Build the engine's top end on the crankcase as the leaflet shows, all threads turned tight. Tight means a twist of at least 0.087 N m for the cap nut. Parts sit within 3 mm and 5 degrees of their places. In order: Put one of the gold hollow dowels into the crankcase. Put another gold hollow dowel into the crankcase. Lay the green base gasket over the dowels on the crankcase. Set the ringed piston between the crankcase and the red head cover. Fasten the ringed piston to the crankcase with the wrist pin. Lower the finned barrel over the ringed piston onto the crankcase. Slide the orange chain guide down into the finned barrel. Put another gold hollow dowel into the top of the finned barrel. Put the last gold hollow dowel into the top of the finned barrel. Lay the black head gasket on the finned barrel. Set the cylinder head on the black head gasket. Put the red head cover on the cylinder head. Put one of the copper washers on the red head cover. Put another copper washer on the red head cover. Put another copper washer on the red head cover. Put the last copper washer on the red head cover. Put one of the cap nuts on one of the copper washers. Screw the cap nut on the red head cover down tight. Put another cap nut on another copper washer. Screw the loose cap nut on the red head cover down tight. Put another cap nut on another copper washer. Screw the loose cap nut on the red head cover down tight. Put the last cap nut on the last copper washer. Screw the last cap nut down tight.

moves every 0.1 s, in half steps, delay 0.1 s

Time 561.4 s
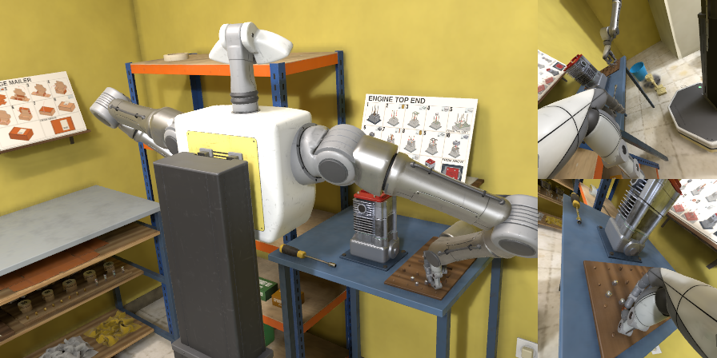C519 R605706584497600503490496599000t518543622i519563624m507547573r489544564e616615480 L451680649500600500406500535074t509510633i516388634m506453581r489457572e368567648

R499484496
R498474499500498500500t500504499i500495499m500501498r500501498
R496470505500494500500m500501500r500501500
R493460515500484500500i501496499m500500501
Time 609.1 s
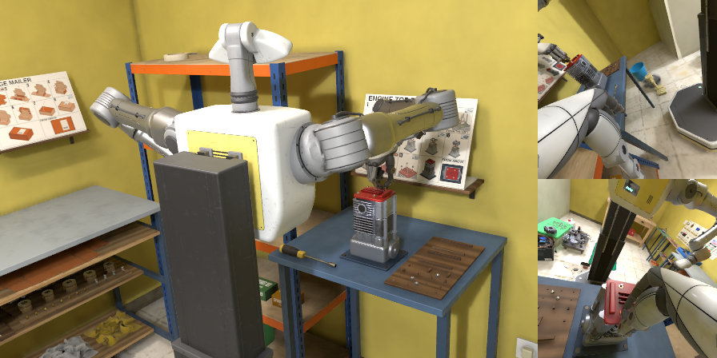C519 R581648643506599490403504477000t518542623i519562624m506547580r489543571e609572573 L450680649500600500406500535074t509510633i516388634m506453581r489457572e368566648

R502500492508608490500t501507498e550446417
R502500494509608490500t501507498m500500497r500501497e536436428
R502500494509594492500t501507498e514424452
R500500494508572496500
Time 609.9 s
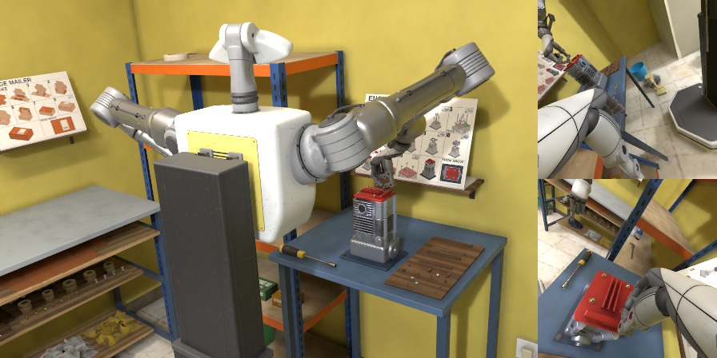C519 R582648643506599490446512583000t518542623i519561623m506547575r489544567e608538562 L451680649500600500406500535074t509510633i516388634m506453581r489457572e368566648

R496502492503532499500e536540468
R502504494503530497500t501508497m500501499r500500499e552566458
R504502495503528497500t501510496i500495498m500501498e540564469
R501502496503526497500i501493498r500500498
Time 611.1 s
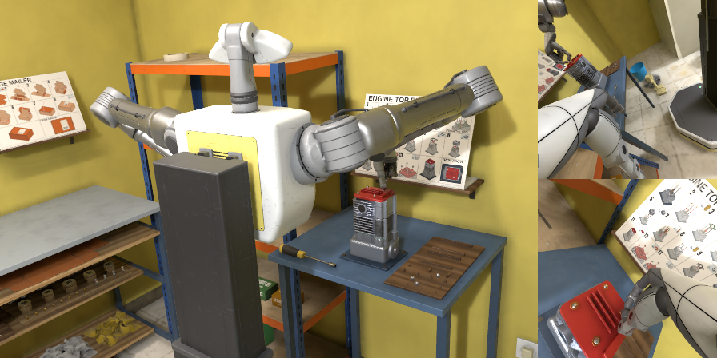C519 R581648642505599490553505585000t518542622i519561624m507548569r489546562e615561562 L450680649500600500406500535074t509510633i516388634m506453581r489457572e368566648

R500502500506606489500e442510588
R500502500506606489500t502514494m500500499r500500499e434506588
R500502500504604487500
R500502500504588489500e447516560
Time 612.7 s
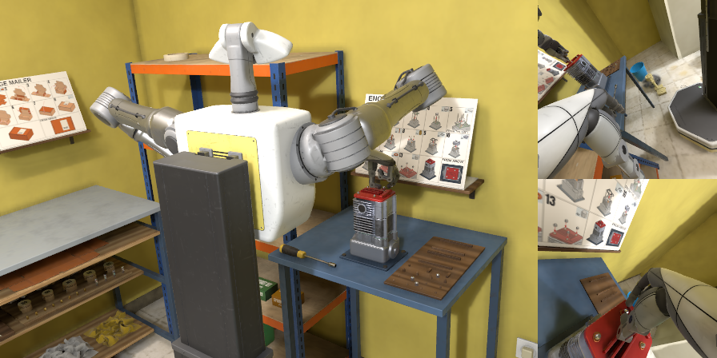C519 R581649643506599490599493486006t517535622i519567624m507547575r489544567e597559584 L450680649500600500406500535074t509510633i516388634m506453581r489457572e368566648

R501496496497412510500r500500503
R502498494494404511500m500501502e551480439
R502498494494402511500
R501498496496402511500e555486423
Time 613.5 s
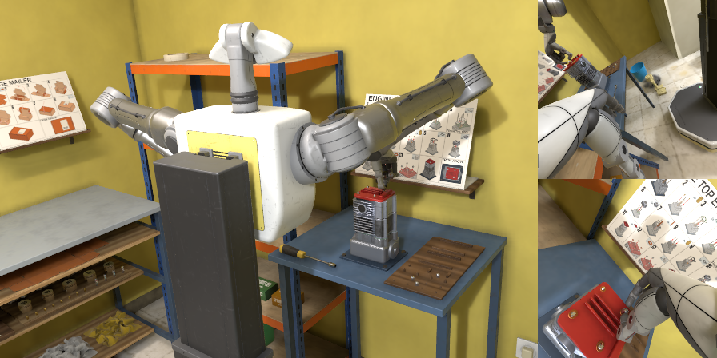C519 R581648642507599489530509595006t517535622i519567624m507547580r489543571e616552557 L451680649500600500406500535074t509510633i516388634m506453581r489457572e368566648

R501498498496406513500e488446492
R502496501499434510500
R501494503500466506500
R501496498501482504500
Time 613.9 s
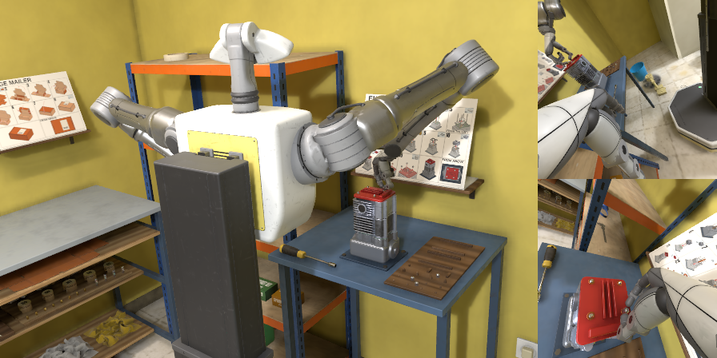C519 R581648643506599490472512595006t517535622i519567624m507547580r489543571e612542557 L450680649500600500406500535074t509510633i516388634m506453581r489457572e368566648

R501498496501484503500
R502500494499484502500
R500498500499484502500e434440554
R499496504502484501500e417436568
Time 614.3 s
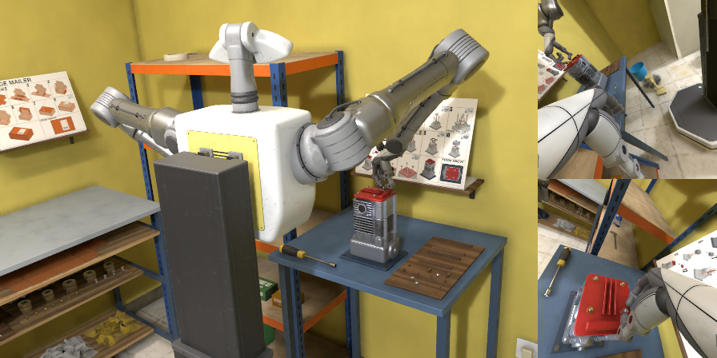C519 R582648642505599490459511591006t517535622i519567624m507547580r489543571e605534563 L451680649500600500406499535074t509510633i516388634m506453581r489457572e368566648

R499494504502484501500e432458554
R496494499499484502500e481496521
R500502487495482503500e512520502
R507506485495484503500e515524501
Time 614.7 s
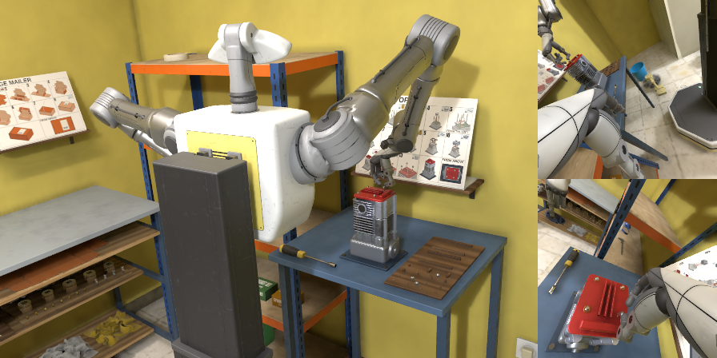C519 R581647644506599492448510585006t517535622i519567624m507547580r489543571e599530568 L450680649500600500406500535074t509510633i516388634m506453581r489457572e368566648

R505504491496466505500e509530511
R499500497498432508500e505542525
R496500499494410511500e511568531
R496500499492404510500e517592533
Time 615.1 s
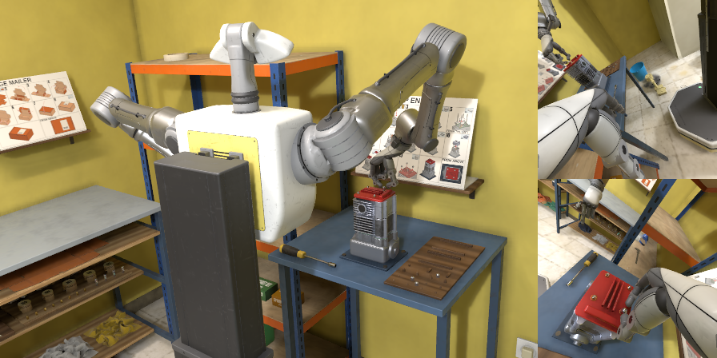C519 R581648643506599492420510559006t517535622i519567624m507547580r489543571e601539572 L451680649500600500406500535074t509510633i516388634m506453581r489457572e368566648

R501502496492402510500e514608536
R504504495492402510500e500618544
R504504495492404510500e476604555
R501502496491406508500e454588565
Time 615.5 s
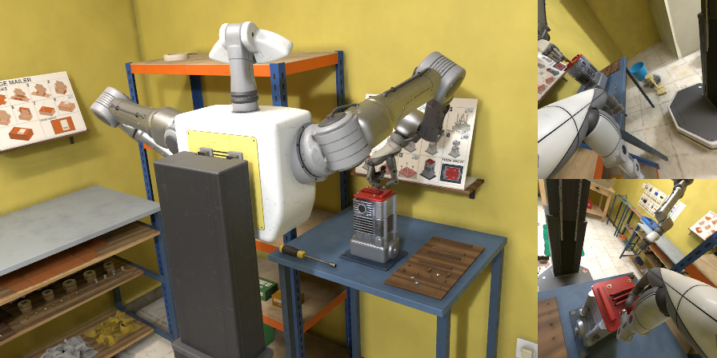C519 R581648643505599491401504488006t517535622i519567624m507547580r489543571e602560580 L451680649500600500406500535074t509510633i516388634m506453581r489457572e368566648

R496500499492412506500t501503500i500497500
R496502499494428506500t501505500i500495500
R497500497496450505500
R500500494497478501500t501505500i501495500
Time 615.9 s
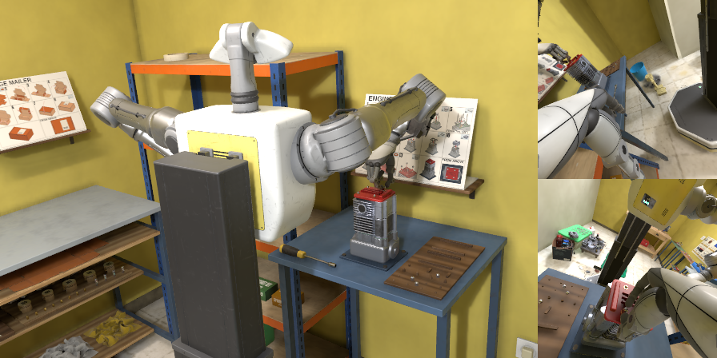C519 R581648643505599491425497434001t518538622i519564624m507547580r489543571e592568590 L450680649500600500406500535074t509510633i516388634m506453581r489457572e368566648

R504500495499510497500t501505500i501495500
R504500495502540494500t501505500i500499500
R503500497505568491500t501505500i500501499
R503502497507590492500t500504498i500495497
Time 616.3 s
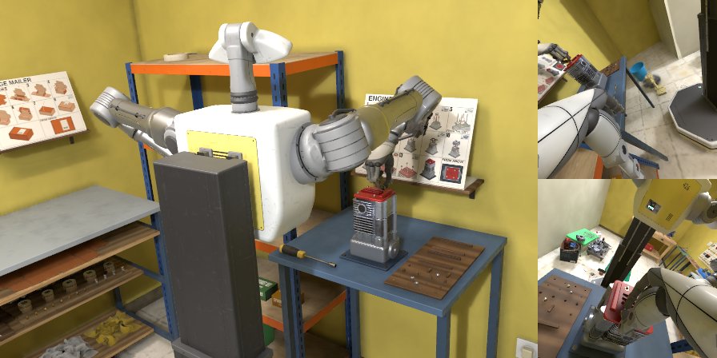C519 R581648643506599490416500446000t518542623i519562624m507547580r489543571e597566585 L450680649500600500406500535074t509510633i516388634m506453581r489457572e368566648

R501502496507602492500t500504498i501493497m500500497r500501498
R502502494508608490500t500504498r500500497e561456421
R502500494509608490500t500505498i501494499m500500496r500500497
R502500494509608490500m500500497r500500497
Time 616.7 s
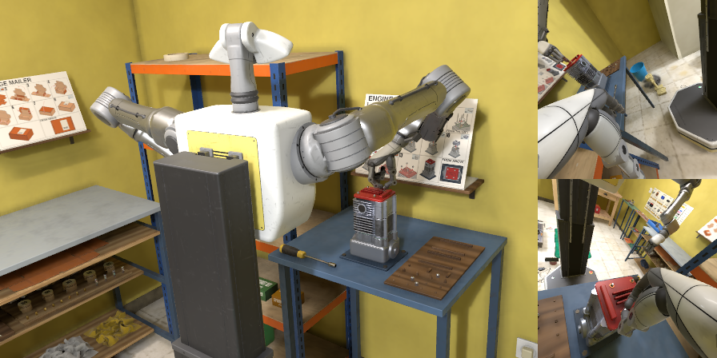C519 R581648643507599489402509519000t518541623i519561623m507547577r489544569e610556569 L450680649500600500406500535074t509510633i516388634m506453581r489457572e368566648

R502500494509606492500
R502502494509606492500
R502500494509588492500
R499500496506556496500
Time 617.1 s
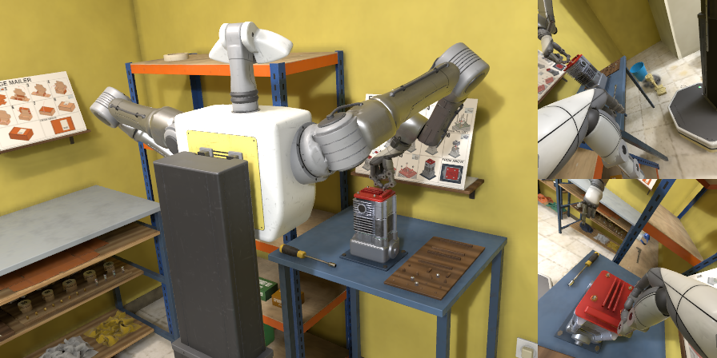C519 R582648643506599489446512583000t518541623i519561623m507547575r489544566e609541562 L450680649500600500406500535074t509510633i516388634m506453581r489457572e368566648

R499502496503536497500
R499502496503528497500t501508497m500500499r500501499
R499502496503526497500
R499502496503526497500t501510496i501494498m500501498r500501498
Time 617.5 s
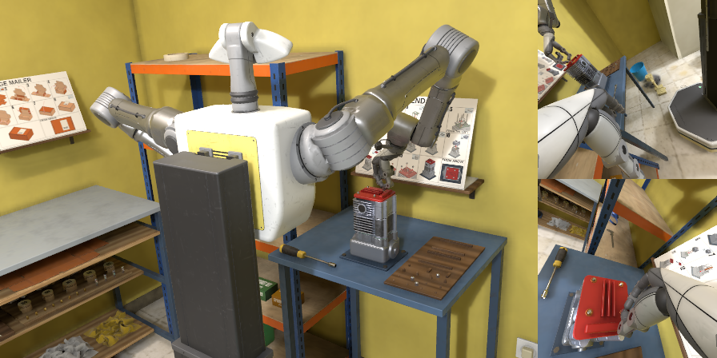C519 R582648643506599490469511594000t518540623i519560624m507547575r489544566e605535564 L450680649500600500406500535074t509510633i516388634m506453581r489457572e368566648

R499502496503526499500
R496498501503526499500t501511496i501492497m500500497r500500498e479486514
R496500499503546497500t501512495i501492496m500500497r500501498e470480520
R499502496503578490500t502514494r500501498e449474540
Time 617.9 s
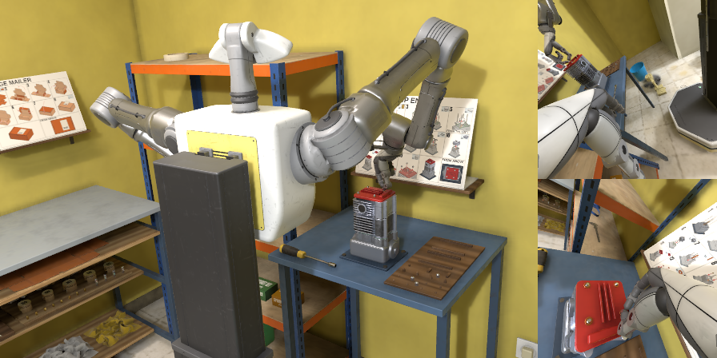C519 R581648643504599491492510599000t518539623i519559624m507548572r489545564e598529568 L451680649500600500406500535074t509510633i516388634m506453581r489457572e368566648

R499502496504600487500t502515494i502492496m500501498r500501498e449488547
R499502497506606487500t502515493i502491496m500501498e471518543
R499502497506606487500t502515493r500500498e491546541
R499502497504606489500t502515493e493562546
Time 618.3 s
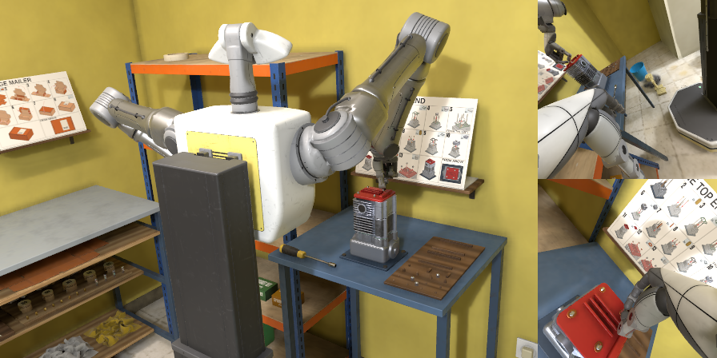C519 R582648643505599491562504579000t518540623i520560624m507549569r489546562e592531576 L450680649500600500406500535074t509510633i516388634m506453581r489457572e368566648

R499504497504606489500t501514495i501489494m500500499
R499502497504606487500t501514495r500501500
R497502497504598489500t502514495
R499502497503580490500t501514495
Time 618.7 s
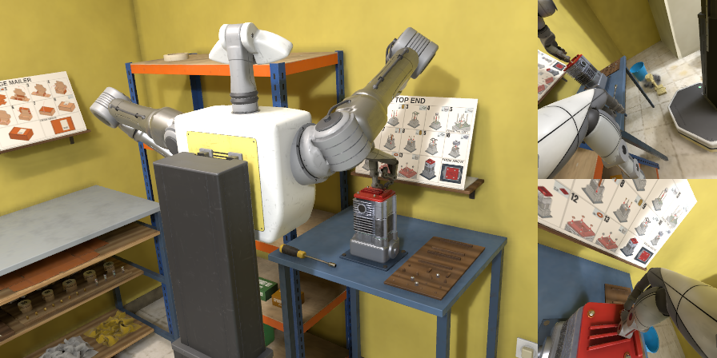C519 R581648642505599490599496511000t518540623i519560624m507549568r489547560e584539587 L450680649500600500406500535074t509510633i516388634m506453581r489457572e368566648

R499502497502556492500t500506498i501494497
R499502497501532496500t500499500i500499500r500499500
R501502498501516498500i500500499
Rt500498500i500501500
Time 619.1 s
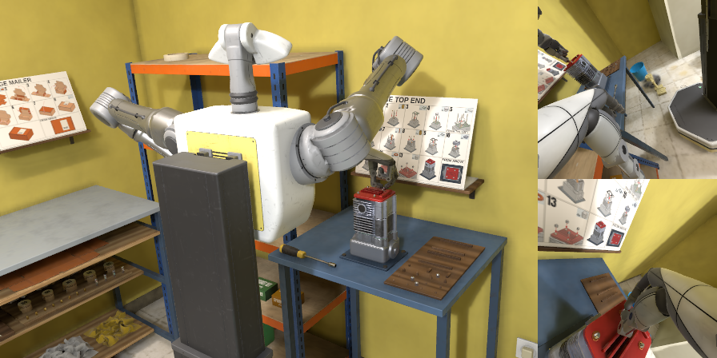C519 R581648642505599490597492475000t518540623i519560624m507549568r489546561e581543591 L450680649500600500406500535074t509510633i516388634m506453581r489457572e368566648

R499502496500488500500t500498500e497496501
R499500496499462504500t500498500i500502500
R501496496498438506500t499494500i499505500m500500501
R502496494496418507500t499496500i499506499m500499506r500498505
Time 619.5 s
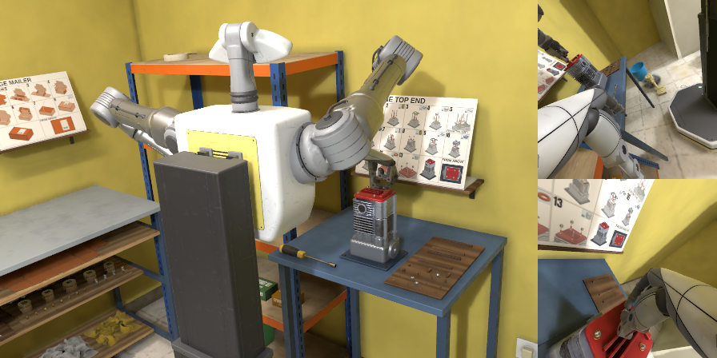C519 R581649643506599490600494493001t518538623i519562624m507549568r489546561e583540588 L450680649500600500406500535074t509510633i516388634m506453581r489457572e368566648

R502496494495406509500m500498508r500499506e552478450
R502498494496402511500i500501500m500498508r500499506
R502498494496402513500t500500499m500500506r500499506e589514422
R501498496496402513500m500500502
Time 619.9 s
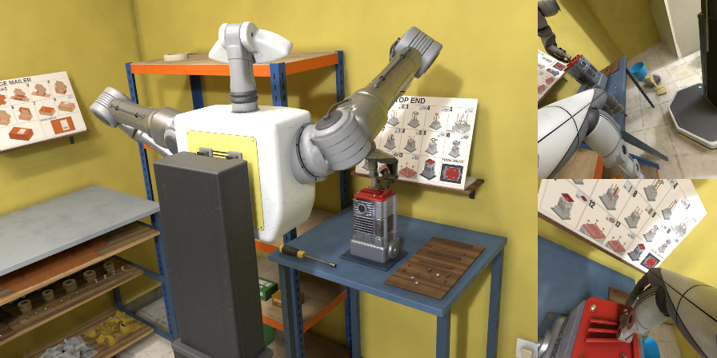C519 R581648642507599489580501559006t517534623i518568624m507546576r489545567e597537575 L450680649500600500406500535074t509510633i516388634m506453581r489457572e368566648

R503498497496402511500t500501500m500500502r500499503e582530417
R503498497496402511500m500500502
R503498497496402513500r500500501
R503498497496402513500
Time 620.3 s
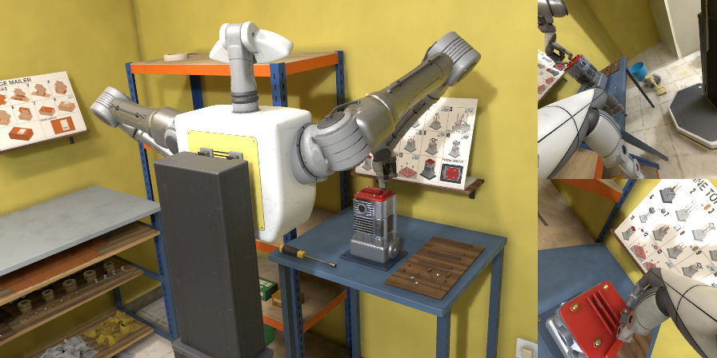C519 R581648642507599489519510598005t517535623i518567624m507547579r489543571e609540561 L451680649500600500406500535074t509510633i516388634m506453581r489457572e368566648

R502498501496410511500
R501496503499420510500
R501492504499426510500e448474550
R501494503496420511500e476516543
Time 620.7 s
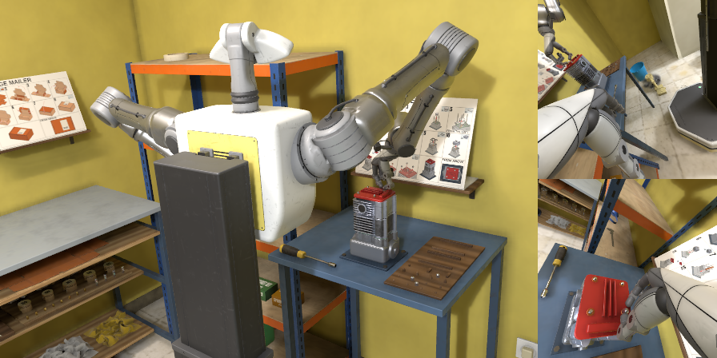C519 R581648643506599492454510588005t517535623i518567624m507547580r489543571e601532567 L450680649500600500406500535074t509510633i516388634m506453581r489457572e368566648

R504502493492408510500e498550537
R504502493492404510500e512576533
R502500494492402510500e516598535
R503500497491402510500e505610542
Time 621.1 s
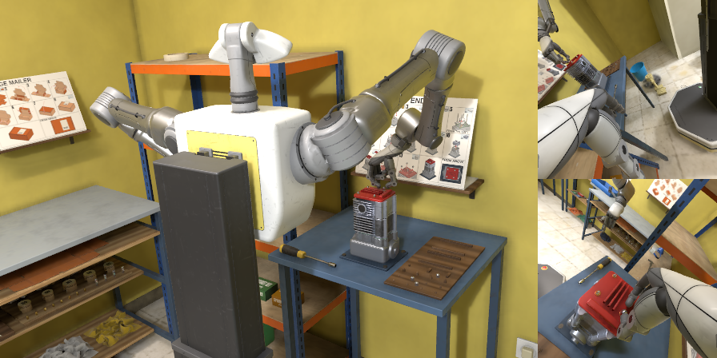C519 R581648643506599492408509538005t517535623i518567624m507547580r489543571e603546573 L451680649500600500406500535074t509510633i516388634m506453581r489457572e368566648

R501500498491404510500e493616548
R501502498491404510500e469602557
R501502496493404508500t500502500i500498500
R499500497493416508500t501505500i501495500
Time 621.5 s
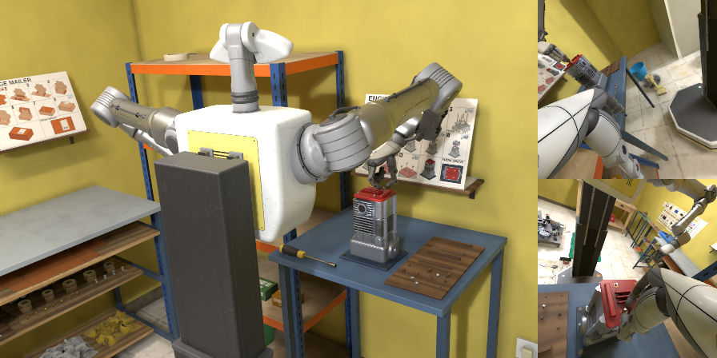C519 R582649643506599491406502465005t517535623i518567624m507547580r489543571e598564584 L451680649500600500406500535074t509510633i516388634m506453581r489457572e368566648

R496498499494434506500t501506500i501495500
R497498497495460503500t501506500i501494500
Rt501506500i500500499
R501500496t500502499i500498499
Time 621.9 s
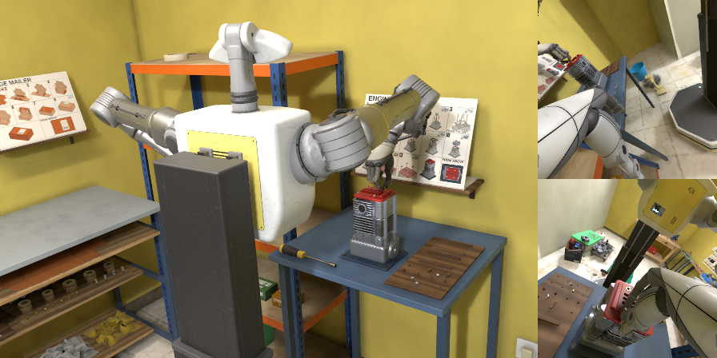C519 R581648643505599490429497430000t518541623i519562625m507547580r489543571e591568590 L450680649500600500406500535074t509510633i516388634m506453581r489457572e368566648

Rt501505497i501494497m500500499r500500499
Rm500500497r500500497
R501500496501522496500t500505498
R501500496504548495500m500500497r500500497
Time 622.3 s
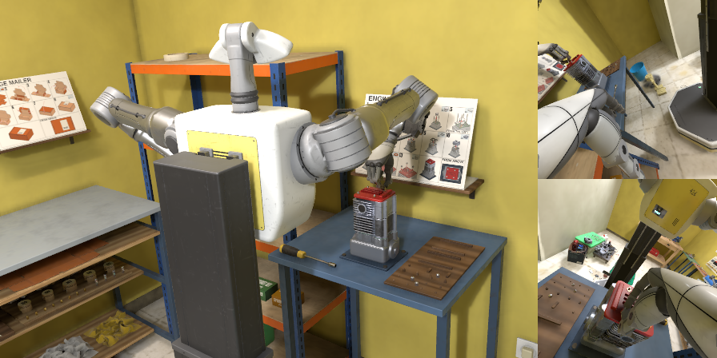C519 R581648643506599490427497432000t518542622i519562624m507547578r489543569e592568590 L450680649500600500406500535074t509510633i516388634m506453581r489457572e368566648

R503500497506574494500t500506498m500500497r500501497
R503502497507596492500t501507498i501493497m500500497
R504500495508606490500e564456426
R504500495508606490500t501509497i501492497m500500497r500501498
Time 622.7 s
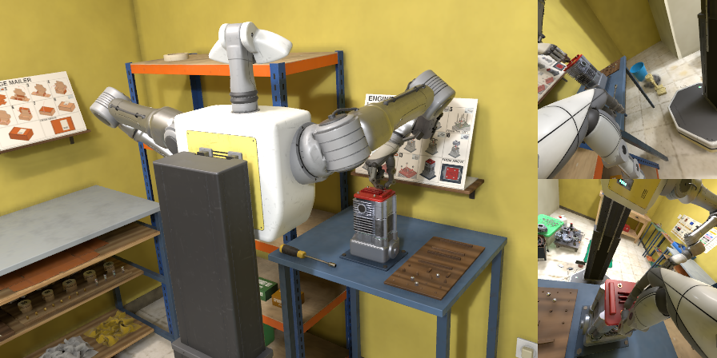C519 R581648643507599489401505485000t518541622i520562623m507547574r489544566e604560577 L450680649500600500406500535074t509510633i516388634m506453581r489457572e368566648

R502500494509608492500
R502500494509608492500t501510495i501491496m500500497r500501497
R502500494509606490500t501512495i501491496m500501498r500501497
R501500496509604490500t501512495i501490496m500501498
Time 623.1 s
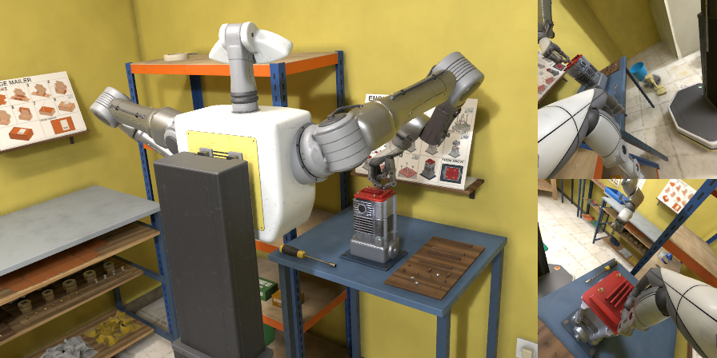C519 R582648643506599489422511561000t518541622i519561623m507547571r489545563e611547563 L451680649500600500406500535074t509510633i516388634m506453581r489457572e368566648

R499500496506582494500t501513495m500501498r500501498
R499500496504550495500t501513495m500501498
R499500496503534497500t501513495i502490495
R499502496503532497500t501513495m500500499r500500499
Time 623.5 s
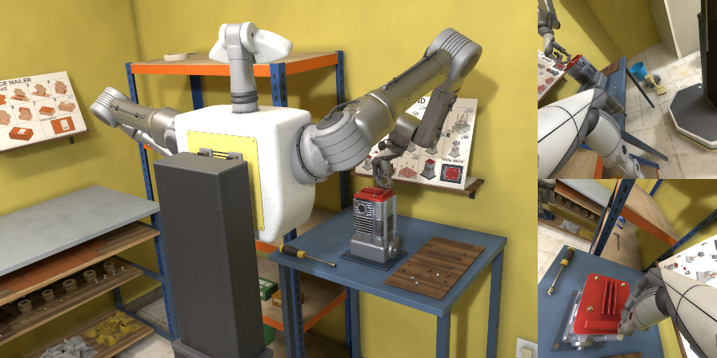C519 R582648643506599490461512592000t518541623i519561624m507548569r489547561e607537563 L450680649500600500406500535074t509510633i516388634m506453581r489457572e368566648

R499502496503532497500t501513494
R496500499503530499500t501513495
R496498501503536497500t501513495e475484517
R498500499504564493500t501513494e474486521
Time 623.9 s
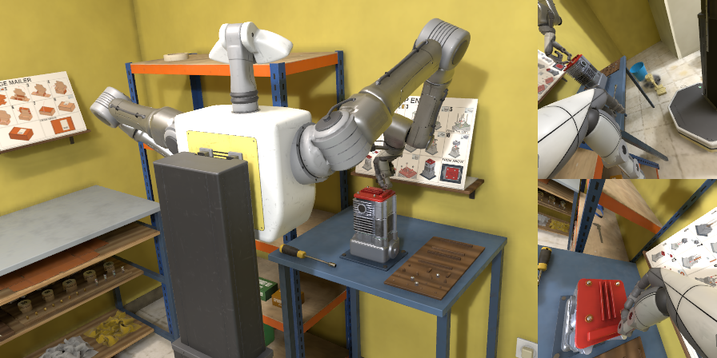C519 R582648643505599491487509599000t518540623i519560623m507548568r489547560e600530567 L451680649500600500406500535074t509510633i516388634m506453581r489457572e368566648

R499502496504592489500t501515493i501493496e473496531
R499502496504602487500t501514493e484522535
R499502497504606489500t502515493e498550537
R499502497506608489500t502515493e481550553
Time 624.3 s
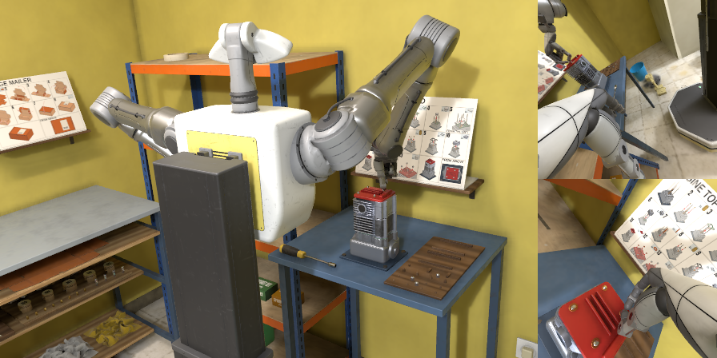C519 R582648643505599491553505585000t518540623i519559623m507548568r489546560e597533573 L450680649500600500406500535074t509510633i516388634m506453581r489457572e368566648

R497502497506606489500t502513494i502491495
R496502499504606487500t501513495
R498502499504604489500t501513495i502490495e432526568
R498502499505588491500
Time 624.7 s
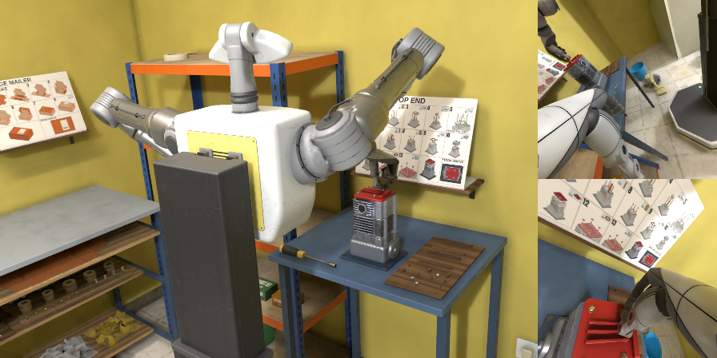C519 R581648642505599490598497520000t518541622i520560623m507548568r489546560e586539586 L450680649500600500406500535074t509510633i516388634m506453581r489457572e368566648

R498502499503568490500t501510496i501493496
R500502500502544494500t500503499i500498499
R501502498501524498500t500499500i500501500
R501502498
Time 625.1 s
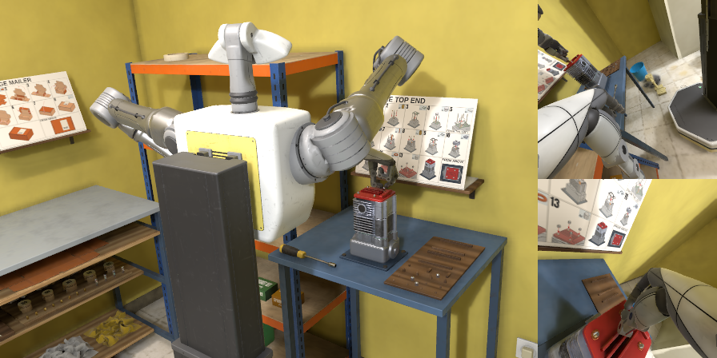C519 R581648642506599490597492476000t518541623i519560623m507548568r489546560e581543591 L450680649500600500406500535074t509510633i516388634m506453581r489457572e368566648

R499502497500498500500t500498500i500502501
R499500496499476502500
R501500496497450503500t500496500i500504501
R501498496496426507500t499496500i499504500m500500502r500499502e529476469
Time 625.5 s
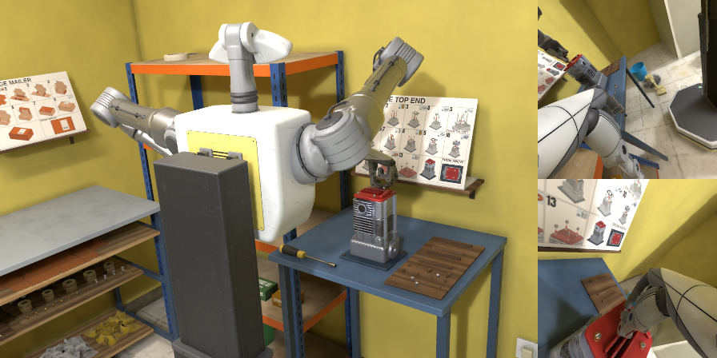C519 R581649643506599490599493487000t518539623i519562623m507548568r489546560e583541589 L450680649500600500406500535074t509510633i516388634m506453581r489457572e368566648

R502496494495410509500m500499504r500499504
R502496494496404511500m500499507r500498506
R501498496496404513500i500501500m500499508r500498507
R501498496496402511500m499500506e584516422
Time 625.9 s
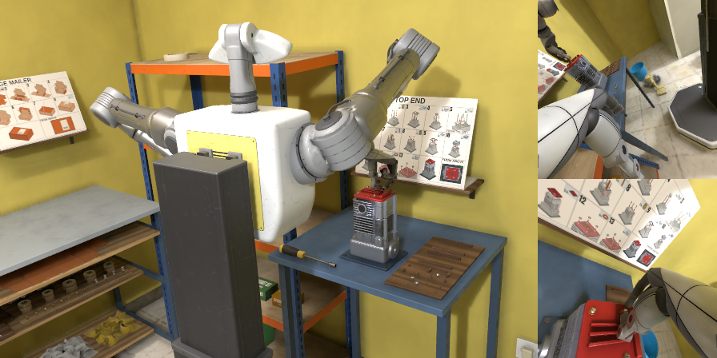C519 R581648642506599489586500551005t517535623i518565623m507547574r489545565e595537577 L450680649500600500406500535074t509510633i516388634m506453581r489457572e368566648

R501498496496402511500m499499504r500499504
R501498496496402513500m500500502r500500503e574530421
R503498497496402513500m500500502
R505498497496402511500
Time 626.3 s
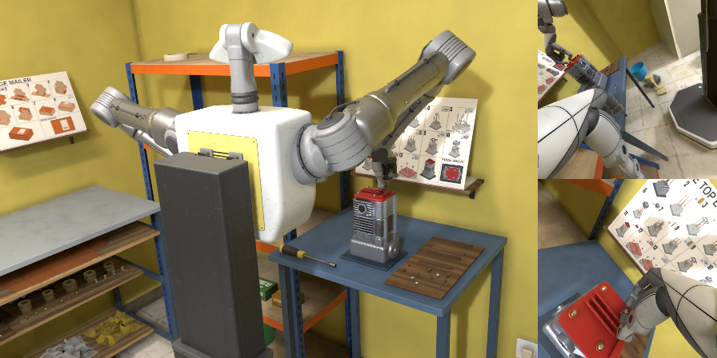C519 R581648642506599489528509596005t517535623i519566623m507546579r489543571e609541562 L451680649500600500406500535074t509510633i516388634m506453581r489457572e368566648

R501498498496404511500
R500496500498414512500
R501492504499426510500e436452553
R501492504499428510500e457488549
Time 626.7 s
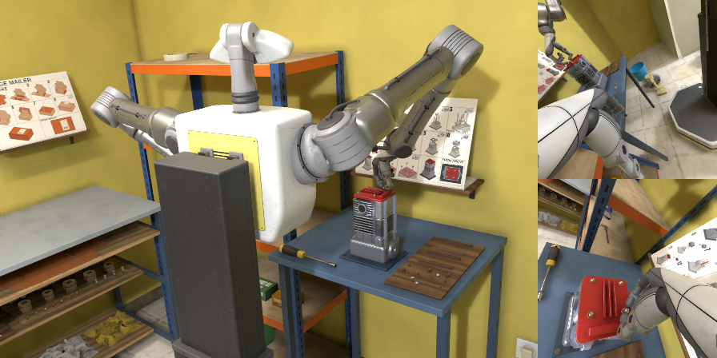C519 R581649643506599491461511591005t517535623i519566623m507547580r489544571e602532566 L450680649500600500406500535074t509510633i516388634m506453581r489457572e368566648

R503496499494416511500e485530539
R504502493492406510500e505562535
R504502493491404510500e514586534
R504500495491404510500e514602536
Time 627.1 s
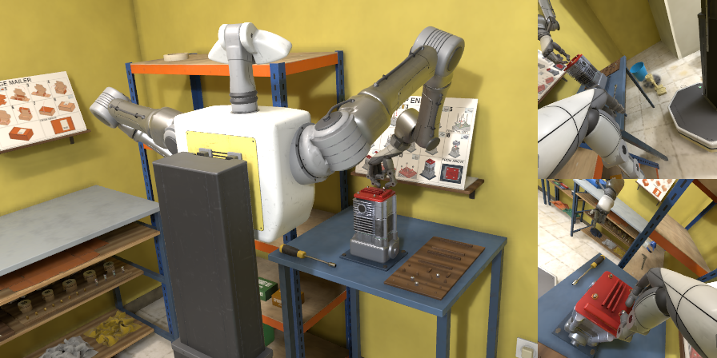C519 R581648643506599492413509548005t517535623i519566623m507547580r489544571e602543573 L451680649500600500406500535074t509510633i516388634m506453581r489457572e368566648

R503500497492402510500e503612543
R499500497492402510500e486612550
R501502498491404510500
R501500498491408508500t501503499i500498500
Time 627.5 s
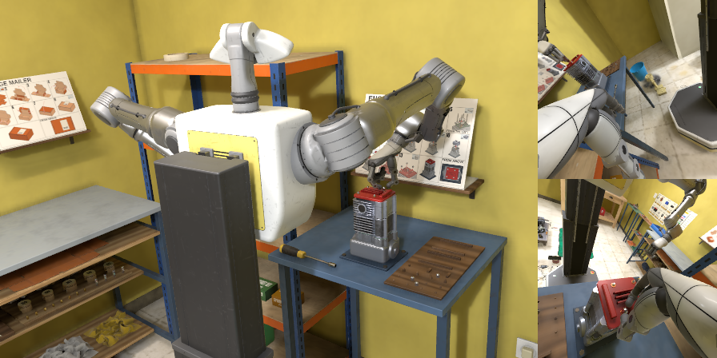C519 R581649643506599492403503475005t517535623i519566623m507547580r489544571e600563582 L450680649500600500406500535074t509510633i516388634m506453581r489457572e368566648

R497498497494422506500t501506500i500496501
R497498497494442504500
R499498496496470501500t501505500i501495500
Rt501505500i500499499
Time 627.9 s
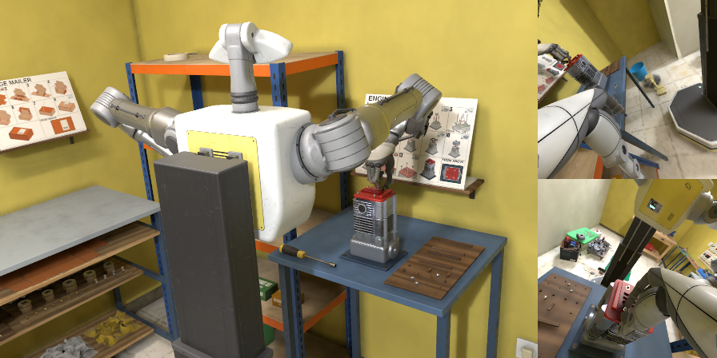C519 R581649643505599490428497431000t518541623i519564625m507547580r489544571e591568590 L450680649500600500406500535074t509510633i516388634m506453581r489457572e368566648

Rt500502499i500497498
Rt501505498i501494497m500500499r500500499
R499500496500508500500t500504498m500500497r500500497
R499498496503532497500
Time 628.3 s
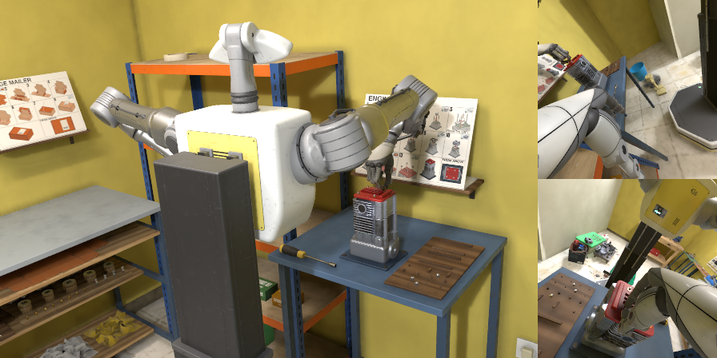C519 R581649643506599490429497430000t518542622i519563624m507547580r489544571e590568591 L451680649500600500406500535074t509510633i516388634m506453581r489457572e368566648

R501500496504560495500t500505498m500500497r500500497
R503500497506584494500t500506498i500494498m500500497r500501497
R504500495508600490500t501507497i501494497m500500497
R504500495508604490500t501507497m500500497r500501497
